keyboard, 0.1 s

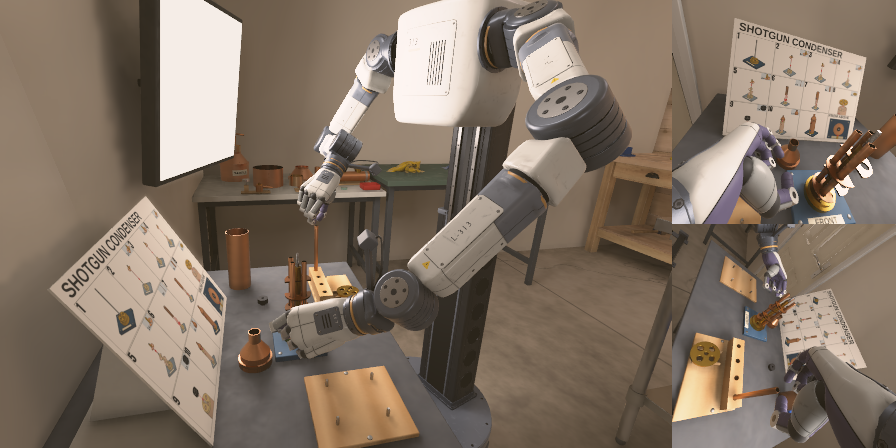R -47 294 896, -26 96 5, -35 -5 -93, 11, tips 17 29 107, 17 65 108, 7 43 74, -10 40 66, -21 39 60. L -55 369 552, -30 64 70, 92 0 39, 11, tips 18 -28 107, 18 -66 108, 6 -43 74, -10 -40 66, -21 -39 59. Base. Camera 464, 1 31 95, 100 -3 0

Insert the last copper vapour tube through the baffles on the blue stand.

R> a2 f7
